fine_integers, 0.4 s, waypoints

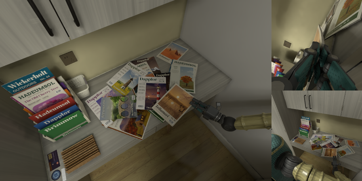R 608 -431 49, 94 35 -2, 5 -18 -98, 4. Base. Camera 340 66 909, 52 -20 -83, -46 -89 -7
60819,-43104,4863,-14776,8309,-10725,357,0,0,0

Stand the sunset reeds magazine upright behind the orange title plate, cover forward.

65972,-42660,13232,-17290,3200,-11820,0,-7,-1,-3
